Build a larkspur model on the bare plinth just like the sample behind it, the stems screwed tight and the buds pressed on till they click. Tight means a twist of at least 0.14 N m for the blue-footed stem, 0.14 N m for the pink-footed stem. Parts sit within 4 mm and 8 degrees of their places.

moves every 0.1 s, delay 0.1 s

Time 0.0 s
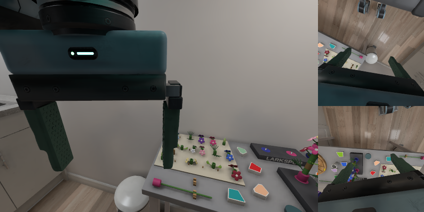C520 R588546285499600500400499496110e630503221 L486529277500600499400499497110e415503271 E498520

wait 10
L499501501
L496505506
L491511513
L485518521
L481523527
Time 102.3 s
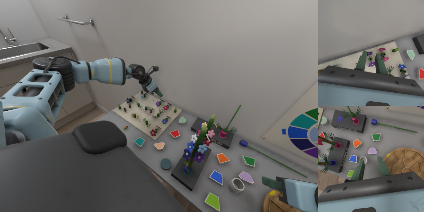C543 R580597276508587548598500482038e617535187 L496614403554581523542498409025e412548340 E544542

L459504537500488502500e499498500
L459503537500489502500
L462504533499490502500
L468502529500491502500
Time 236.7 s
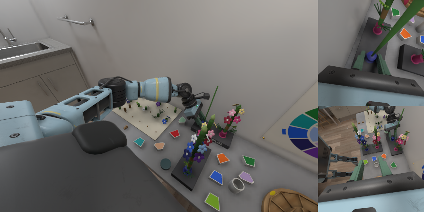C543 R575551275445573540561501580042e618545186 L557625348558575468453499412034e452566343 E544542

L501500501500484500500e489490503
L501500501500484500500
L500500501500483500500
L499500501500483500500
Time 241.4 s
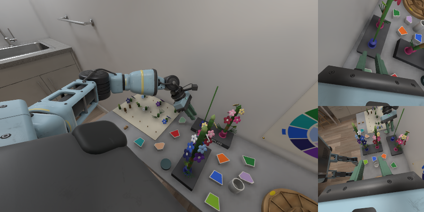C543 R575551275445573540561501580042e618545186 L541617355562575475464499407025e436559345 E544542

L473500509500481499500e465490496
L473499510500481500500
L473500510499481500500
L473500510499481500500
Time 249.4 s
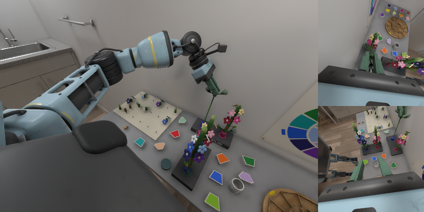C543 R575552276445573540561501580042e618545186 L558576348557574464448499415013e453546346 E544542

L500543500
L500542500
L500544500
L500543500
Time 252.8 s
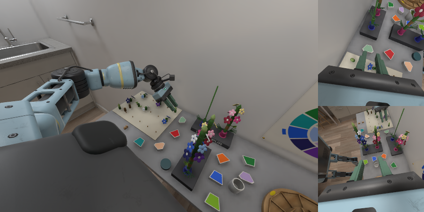C543 R575551275445573541561501580042e618545186 L517610364560574468454499411026e421557342 E544542

L452505518500498500500
L451505518500497501500
L452505519500497501500
L452505519500497500500
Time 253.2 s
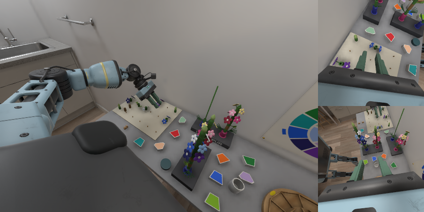C543 R575551275445573541561501580042e618545186 L493612373561574471458499409026e406555336 E544542

L452505518500497500500
L451505518500498500500
L452505518500498500500
L452505518500497500500
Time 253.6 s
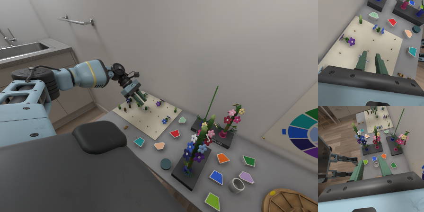C543 R575551275445573541561501580042e618545186 L472614381562574473462499408026e399553332 E544542

L457504516500497500500
L464504514
L475503510500499501500
L484503506500499501500
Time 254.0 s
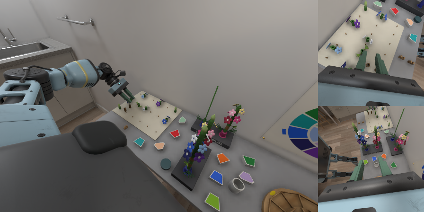C543 R575551275445573541561501580042e618545186 L456616387563574475465499406026e397552331 E544542

L492501503
L497500501
hold
hold
L500509500
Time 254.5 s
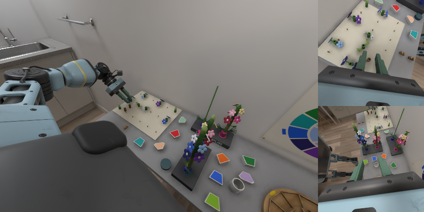C543 R575551275445573540561501580042e618545186 L454616388563574476465499406026e397552331 E544542

L500518500e505504503
L500521499e506504504
L500518500500499499500
L500516500
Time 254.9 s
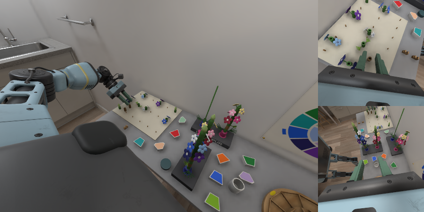C543 R575551275445573540561501580042e618545186 L454623387563574475465499406026e399554332 E544542

L500514500500500500500
L499508500
L499503500
hold
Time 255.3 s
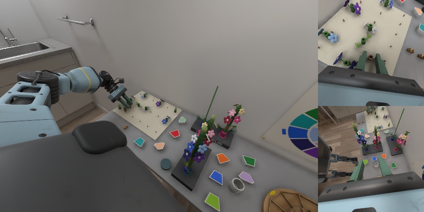C543 R575551275445573540561501580042e618545186 L454628387563573476465499406026e400556333 E544542

hold
L501500500500500500475
hold
L500500500
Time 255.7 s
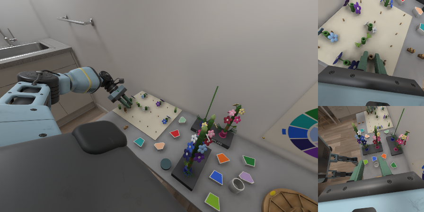C543 R575551275445573540561501580042e618545186 L454628387563573476465499406013e400556333 E544542

hold
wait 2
L500490500
L501478500
L504469499
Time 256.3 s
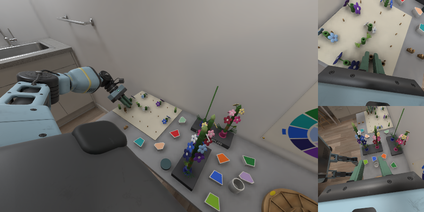C543 R575551275445573540561501580042e618545186 L454625387564573476466499406013e399554332 E544542

L511466496
L523468491
L535471487
L541473485
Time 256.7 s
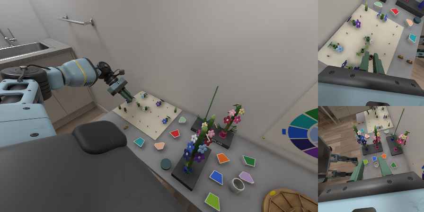C543 R575551275445573540561501580042e618545186 L461611385563574476465499406013e396550330 E544542

L544473484
L544474484
L543474484
L543473484
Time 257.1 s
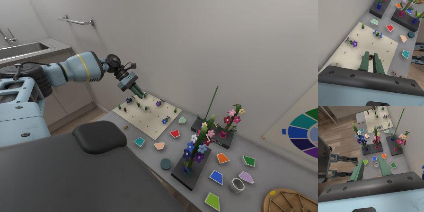C543 R575551275445573540561501580042e618545186 L478601379563574476465499406013e397549331 E544542

L543474484
L544473485e518497511
L544474484
L544473484
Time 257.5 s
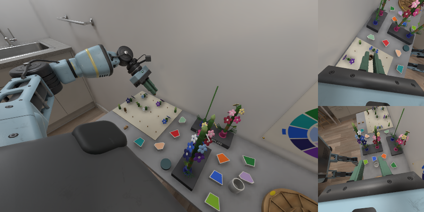C543 R575551275445573540561501580042e618545186 L499588372563574476465499406013e406549337 E544542

L543474484
L543473484
L543474484
L543474484
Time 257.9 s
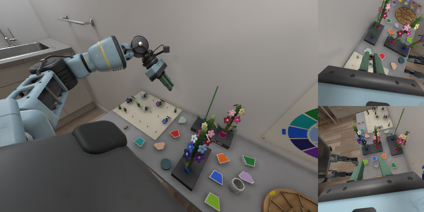C543 R575551275445573540561501580042e618545186 L518577365563574476466499406013e418548342 E544542

L543474484e535490510
L543474484e535488508
L542474485e539488507
L539477485e535490504
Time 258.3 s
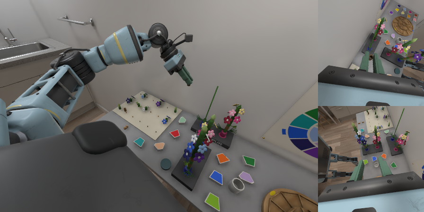C543 R575551275445573540561501580042e618545186 L537566358563574476466499406013e434543346 E544542

L533480488e530490502
L523485491
L515491494
L507495498
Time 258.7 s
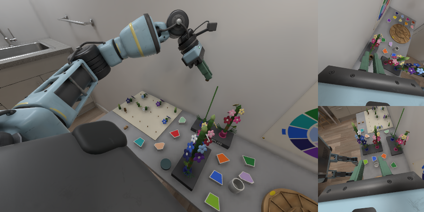C543 R575551275445573540561501580042e618545186 L549558353563574476466499406013e444540346 E544542

L502499500
hold
hold
L509502494
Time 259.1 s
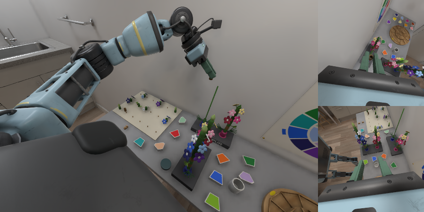C543 R575551275445573540561501580042e618545186 L551557353563574476466499406013e445540346 E544542

L517505489
L518508489
L513510493
L507512496
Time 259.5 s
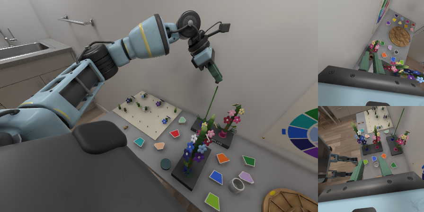C542 R575551275445573540561501580042e618545186 L557560349563574476466499406013e450541346 E544542

L502514499
L500520500
L500527500
L500536500
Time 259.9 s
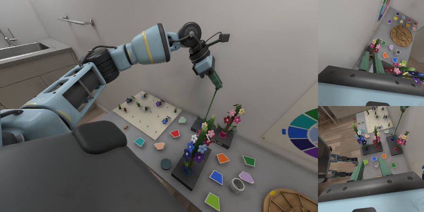C542 R575551275445573540561501580042e618545186 L558567349563574476466499406013e450543346 E544542

L500541500
L500545500e497516500
L500546500
L500545500
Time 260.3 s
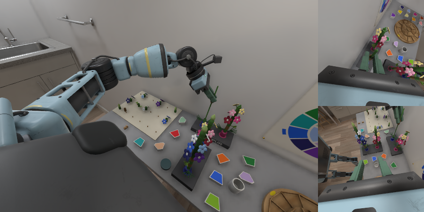C543 R575551275445573540561501580042e618545186 L558588348563574476466499406013e447552346 E544542

L500544500
L500541500
L500536500
L500526500
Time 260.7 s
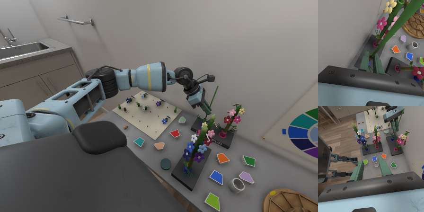C543 R575551275445573540561501580042e618545186 L557605348563574476465499406013e447560345 E544542

L500517500
hold
L500502500
hold
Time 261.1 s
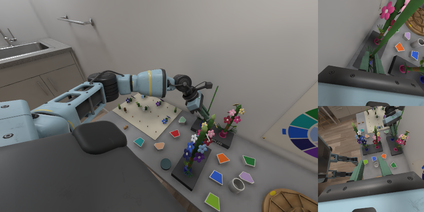C543 R575551275445573540561501580042e618545186 L557610348563574476466499406013e448562344 E544542

hold
L500500500500500500510
L500500500500500500509
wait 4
L494494502
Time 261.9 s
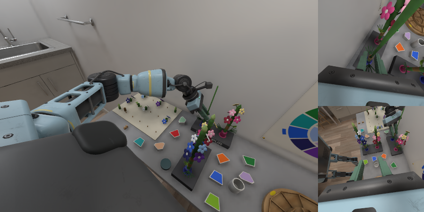C543 R575551275445573540561501580042e618545186 L557610348563574476466499406022e448562344 E544542

L488487505500500500503
L481482508
L475482510
L466491515500501500500
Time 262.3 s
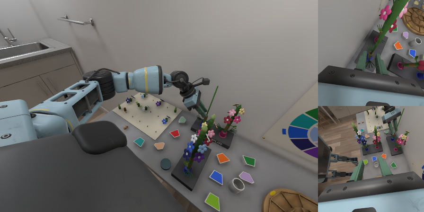C543 R575551275445573541561501580042e618545186 L551604351564574476466499406025e440559345 E544542

L458502520499502500500e467495497
L454508522
L453507523500501500500
L453509522
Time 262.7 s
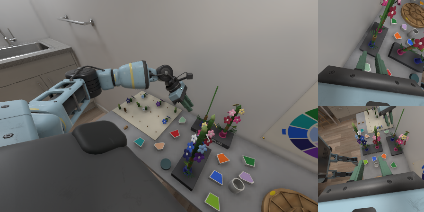C543 R575551275445573541561501580042e618545186 L533605359563573475464499407025e426558343 E544542

L454508523500502500500
L454509523
L454509522
L453508522500501501500
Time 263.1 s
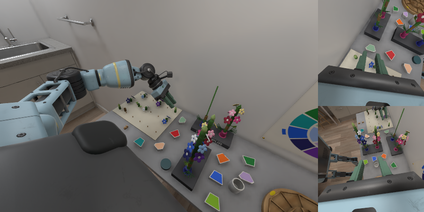C543 R575551275445573541561501580042e618545186 L515608368563573474462499407025e417558340 E544542

L453508523500502501500
L454508523
L454508523500501500500
L453509522500501500500
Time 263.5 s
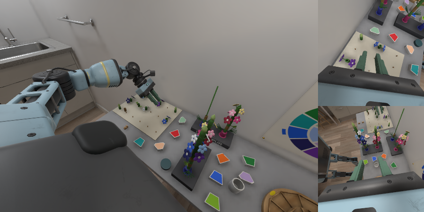C543 R575551275445573541561501580042e618545186 L493611379562574472460499408025e408557337 E544542

L454509522500501500500
L460507520500501500500
L466506517500501500500
L475505512e502499501
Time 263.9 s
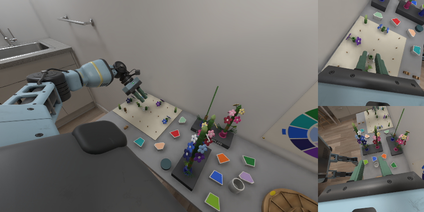C543 R575551275445573541561501580042e618545186 L474615388562573471459499409025e407558336 E544542

L483503508e503498503
L492501504
hold
hold
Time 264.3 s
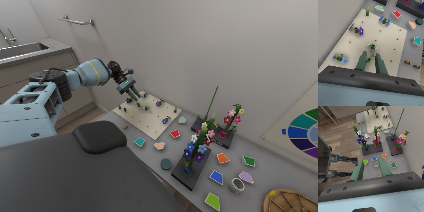C543 R575551275445573540561501580042e618545186 L468616390562573471459499409025e407557336 E544542

hold
L500509500
L500518501
L500521501
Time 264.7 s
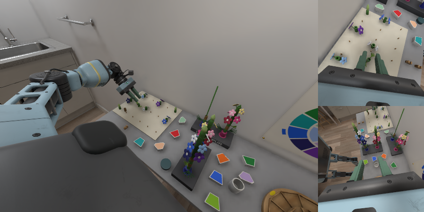C542 R575551275445573541561501580042e618545186 L468620391562573471459499409025e408559337 E544542

L500519500500500501500
L500516500
L500513499
L500507500
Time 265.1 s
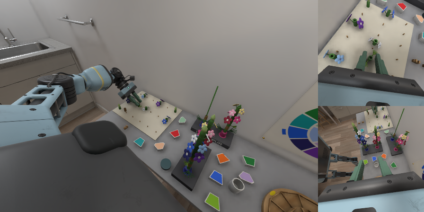C543 R575551275445573540561501580042e618545186 L468627390561574471459498409025e411562337 E544542

hold
L500500500
hold
L500500500500500500475
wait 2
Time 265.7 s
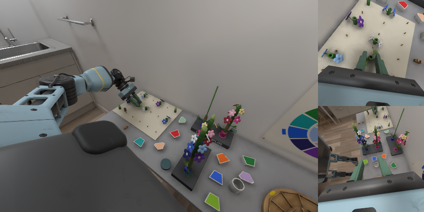C543 R575551275445573540561501580042e618545186 L468627390561574471459498409017e411562337 E544542

hold
hold
hold
L500490500
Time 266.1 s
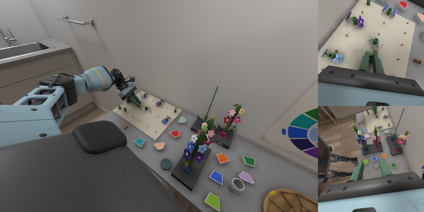C543 R575551275445573540561501580042e618545186 L468627390561574471459498409013e411562337 E544542

L501478500
L504468498
L510465494
L522466488500501499500
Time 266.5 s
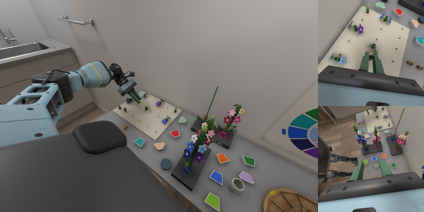C543 R575551275445573540561501580042e618545186 L470615389561574471459498409013e407557336 E544542

L533469482500502499500
L539470479500502500500
L540470478500502500500
L541471478499503500500
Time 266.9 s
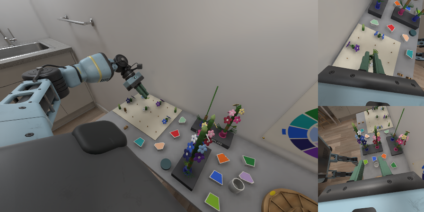C543 R575551275445573540561501580042e618545186 L485602381560574470456499410013e406554336 E544542

L541471478
L540471478500502500500e513494507
L540471478500502500500e516492508
L540471478500502499500
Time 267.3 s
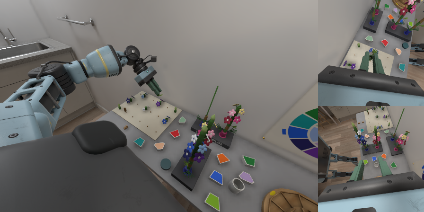C543 R575551275445573540561501580042e618545186 L503589372559574467453498412013e412551339 E544542

L541471478500502499500
L540471478500502500500
L540471478500502500500
L540471478500502500500
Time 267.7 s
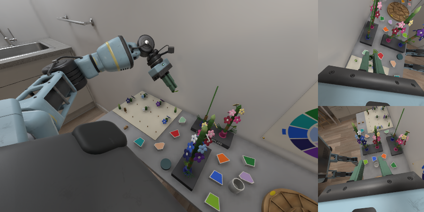C543 R575551275445573540561501580042e618545186 L521577362558574466451499413013e423550343 E544542

L540471478500502500500
L540471478500502499500
L539472478500502499500
L536474480500502500500e534485503
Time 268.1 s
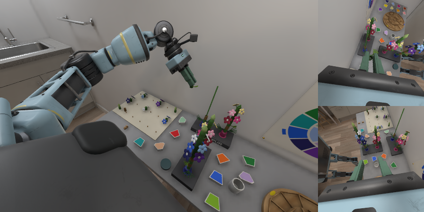C543 R575551275445573540561501580042e618545186 L538564353557574464448499415013e438546346 E544542

L531478483500502500500
L523484488
L514489492
L506495497
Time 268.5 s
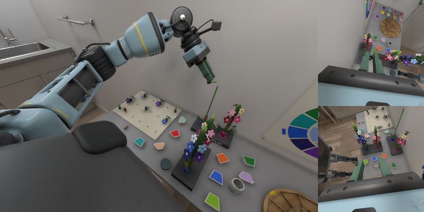C543 R575551275445573540561501580042e618545186 L548557347556574463446499416013e448541346 E544542

L502498499
hold
L500500500
L501501500
L509502502500501500500
L518504503500502500500
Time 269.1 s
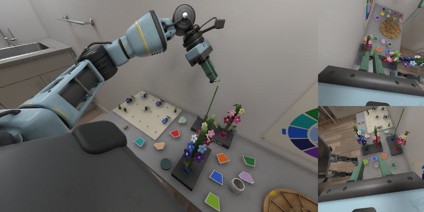C543 R575551275445573540561501580042e618545186 L550557347557573463446499416013e450541346 E544542

L520507503500502501500
L517509503
L509510502500501500500
L503512501
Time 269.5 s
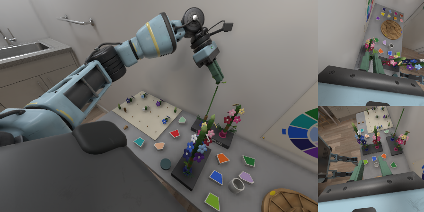C543 R575551275445573540561501580042e618545186 L557560348555574461444498417012e457542345 E544542

L500516501
L500521500
L500529500
L500537500
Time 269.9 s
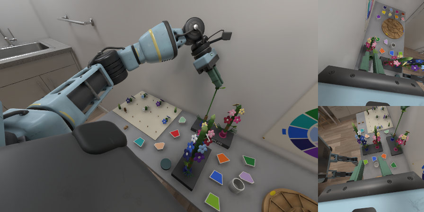C543 R575551275445573541561501580042e618545186 L558568348555574461444498417012e456547346 E544542

L500541500
L500542500
L500543500
L499542500
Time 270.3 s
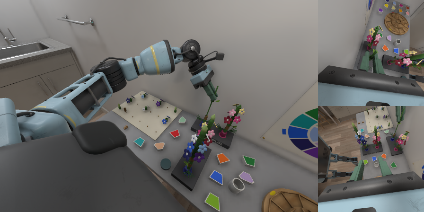C543 R575551275445573540561501580042e618545186 L557586348555574461444498417012e455555345 E544542

L499537500e497513498
L500532500
L500523500
L500516500
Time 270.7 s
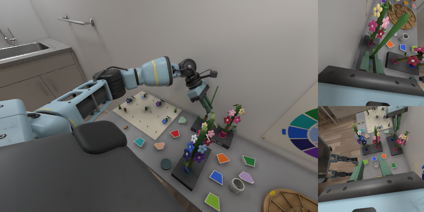C543 R575551275445573541561501580042e618545186 L557599348555573461444498418012e454560344 E544542

hold
L500502500
hold
hold
L500500500500500500510
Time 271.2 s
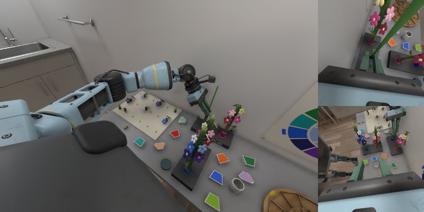C543 R575551275445573540561501580042e618545186 L557604348555574461444498417012e454562344 E544542

hold
hold
hold
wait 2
L495494503
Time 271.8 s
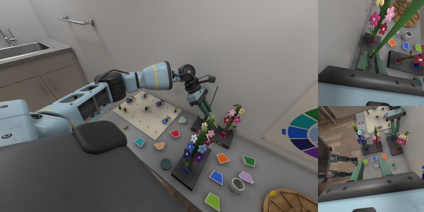C543 R575551275445573540561501580042e618545186 L557604348555574461444498417022e454562344 E544542

L489487507500500500503
L482482511500499500500
L475483513500497500500
L463492515501494501500
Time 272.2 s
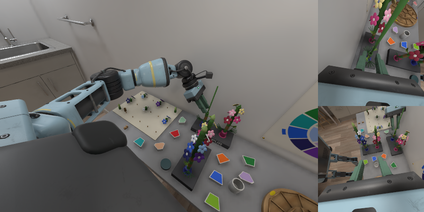C543 R575551275445573541561501580042e618545186 L551598351556574462445498417025e447559345 E544542

L454504515501491502500
L449510515500490502500
L449511514500490502500
L449511514500489503500
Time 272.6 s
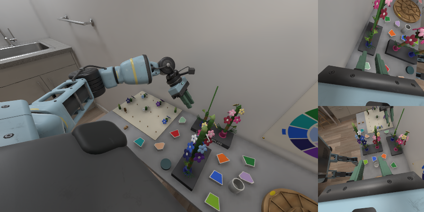C543 R575551275445573541561501580042e618545186 L532599358558576470456498410025e426558343 E544542

L450511514500489503500
L449511515500489502500
L449511515500490502500
L449511515500490502500
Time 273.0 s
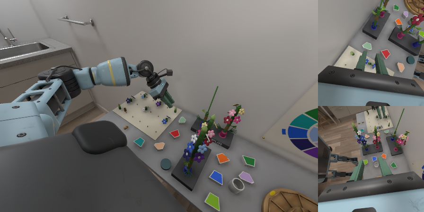C543 R575551275445573541561501580042e618545186 L509604364560578480472497404025e407554337 E544542

L449511515500489503500
L449511514501489503500
L449511514501489502500
L448512514500489502500
